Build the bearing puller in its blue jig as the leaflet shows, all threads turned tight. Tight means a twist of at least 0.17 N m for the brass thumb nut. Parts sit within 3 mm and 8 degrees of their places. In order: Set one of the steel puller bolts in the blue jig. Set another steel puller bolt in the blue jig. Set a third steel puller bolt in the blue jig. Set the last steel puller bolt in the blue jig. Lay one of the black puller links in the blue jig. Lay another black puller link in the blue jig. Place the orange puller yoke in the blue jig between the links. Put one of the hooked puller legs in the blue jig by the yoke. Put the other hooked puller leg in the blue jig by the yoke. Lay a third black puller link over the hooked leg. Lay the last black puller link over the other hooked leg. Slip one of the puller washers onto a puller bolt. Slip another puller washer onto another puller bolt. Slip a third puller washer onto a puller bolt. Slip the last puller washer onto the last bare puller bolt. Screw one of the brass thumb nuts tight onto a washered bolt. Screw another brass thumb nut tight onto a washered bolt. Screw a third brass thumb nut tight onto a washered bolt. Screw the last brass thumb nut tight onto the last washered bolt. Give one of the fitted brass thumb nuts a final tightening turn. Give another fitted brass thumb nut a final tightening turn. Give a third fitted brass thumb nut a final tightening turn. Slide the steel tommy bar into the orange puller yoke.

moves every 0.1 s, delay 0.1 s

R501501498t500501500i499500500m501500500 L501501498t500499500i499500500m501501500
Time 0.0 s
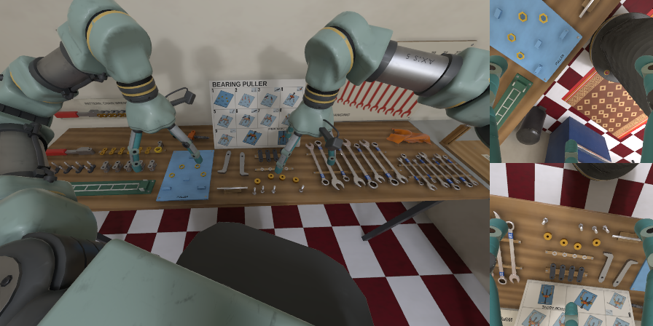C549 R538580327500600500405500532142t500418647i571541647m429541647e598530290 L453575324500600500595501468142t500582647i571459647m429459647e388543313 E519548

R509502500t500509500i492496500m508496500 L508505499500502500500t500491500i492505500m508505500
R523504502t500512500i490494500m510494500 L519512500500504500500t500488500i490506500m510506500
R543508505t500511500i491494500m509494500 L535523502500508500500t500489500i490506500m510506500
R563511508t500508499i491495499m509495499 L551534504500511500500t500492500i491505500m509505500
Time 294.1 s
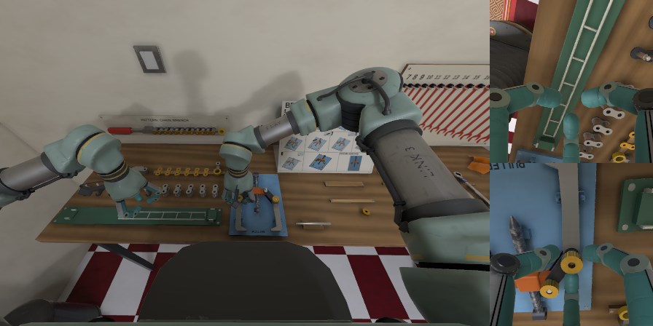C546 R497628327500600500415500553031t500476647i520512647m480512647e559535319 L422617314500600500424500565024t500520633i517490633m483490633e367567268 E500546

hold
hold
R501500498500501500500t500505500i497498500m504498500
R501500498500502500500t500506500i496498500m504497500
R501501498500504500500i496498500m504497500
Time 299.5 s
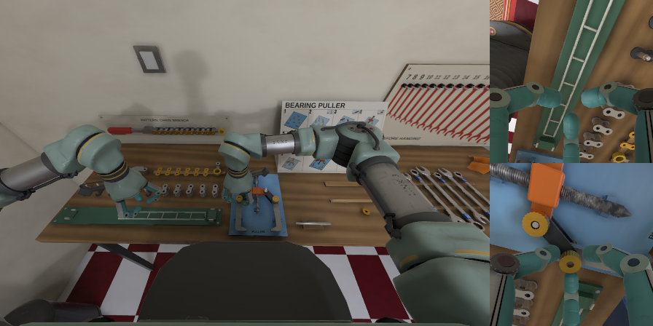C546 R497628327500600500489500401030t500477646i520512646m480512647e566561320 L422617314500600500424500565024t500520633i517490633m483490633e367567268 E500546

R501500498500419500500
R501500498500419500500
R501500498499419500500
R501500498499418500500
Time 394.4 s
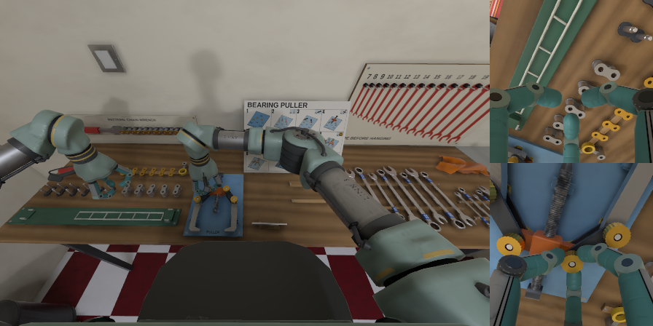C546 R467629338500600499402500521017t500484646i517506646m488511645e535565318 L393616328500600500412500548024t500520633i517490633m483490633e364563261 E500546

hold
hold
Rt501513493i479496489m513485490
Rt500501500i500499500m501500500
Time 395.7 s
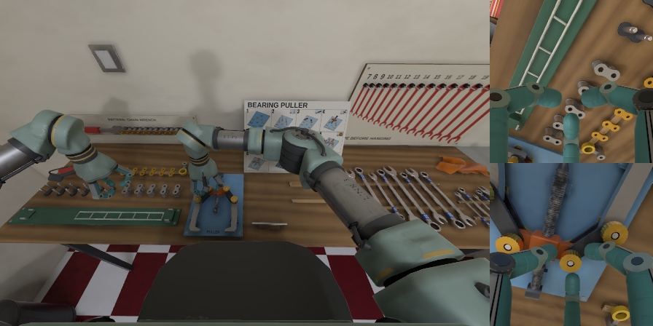C546 R467628338500600500402500522036t500473646i523512646m478514646e535565318 L393616328500600500412500548024t500520633i517490633m483490633e364563261 E500546

Ri500501500
R502500498
hold
R502494498
R502482498
R508475495500492500500
R520475490500479500500
R533481485500466500500
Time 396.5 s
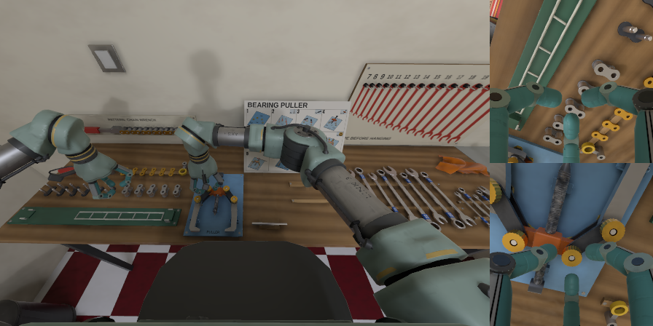C546 R467625338500600500402500520037t500473646i523513646m477514647e536562318 L393616328500600500412500548024t500520633i517490633m483490633e364563261 E500546

R543489481500458500500
R545495480500455500500
R543499480500457500500
R534500484500465500500
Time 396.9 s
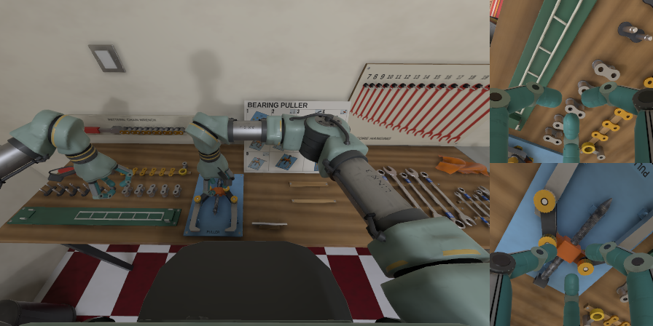C546 R478620333500600500402500481037t500473646i523513646m477514647e548557321 L393616328500600500412500548024t500520633i517490633m483490633e364563261 E500546

hold
R510500494499490500500
R504500497
hold
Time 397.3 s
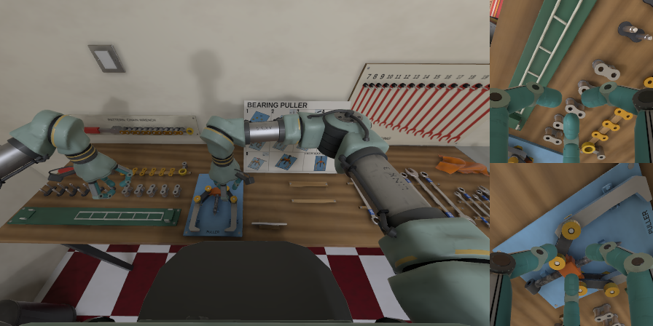C546 R486620330500600500412500453037t500473646i523513646m477514647e557555321 L393616328500600500412500548024t500520633i517490633m483490633e364563261 E500546

hold
hold
hold
B500501501
B503508510
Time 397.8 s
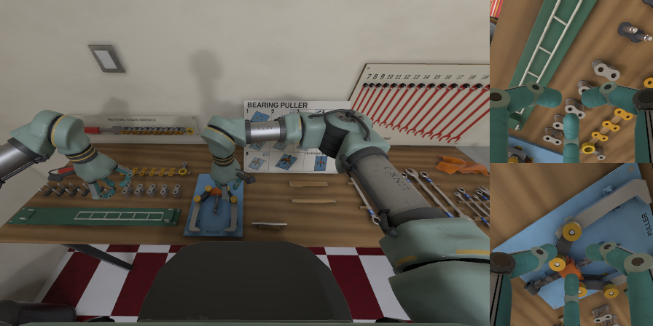C546 R487620330500600499412500452037t500473646i523513646m477514647e557555321 L393616328500600500412500548024t500520633i517490633m483490633e364563261 E500546

B508521526
B512536544
B515545554
B516547556
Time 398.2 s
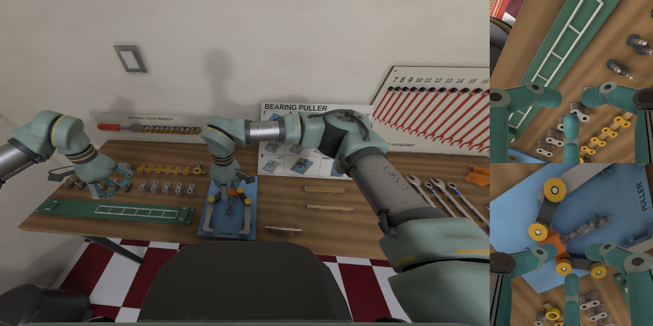C546 R485620330499600499412499452037t500473646i523513646m477514647e558555319 L391615328499600500412499548024t500520633i517490633m483490633e364563263 E500546

B514541550
B509529536
B504513517
hold
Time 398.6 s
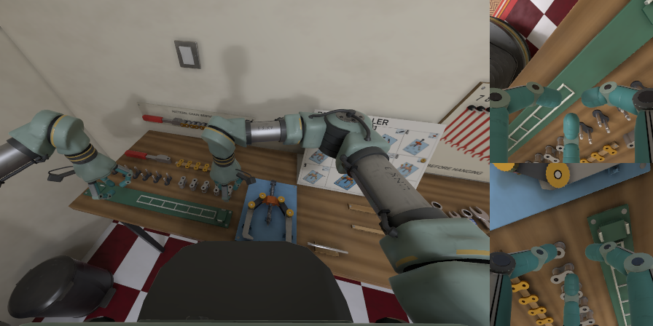C546 R489620329501600499412500452037t500473646i523513646m477514647e562555319 L395617327501600500412501548024t500521633i517490633m483490633e368563261 E500546

hold
hold
hold
hold
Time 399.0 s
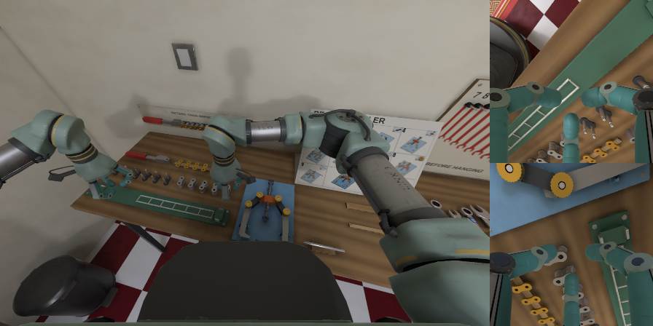C546 R486620330499600499412499452037t500473646i523513646m477514647e555555322 L392615329500600500413499549024t500521633i517490633m483490633e362563262 E500546

hold
hold
hold
hold
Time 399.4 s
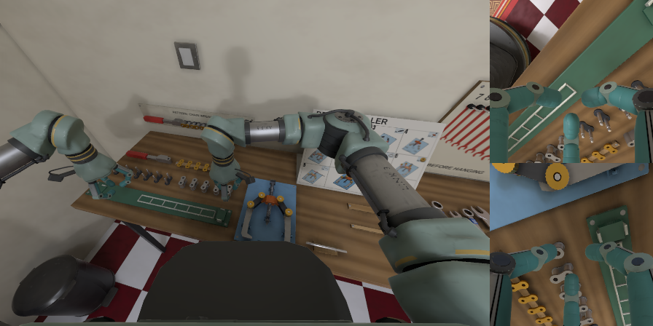C546 R487620330500600499412500452037t500473646i523513646m477514647e557555321 L393616328500600500412500548024t500521633i517490633m483490633e364563261 E500546

hold
hold
hold
hold
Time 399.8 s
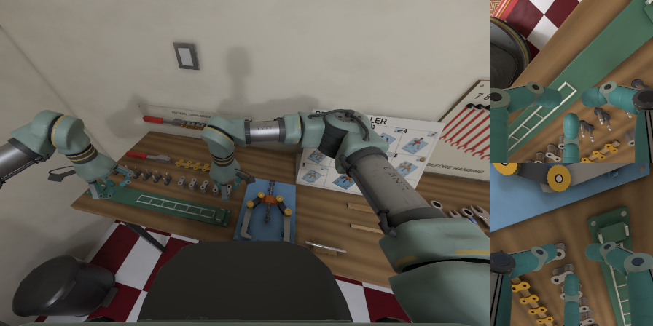C546 R486620330500600499412500452037t500473646i523513646m477514647e556555321 L393616328500600500413500548024t500521633i517490633m483490633e364563261 E500546

R512500494500490500500
R522500490500480500500
R532500486500469500500
R538500483501462500500
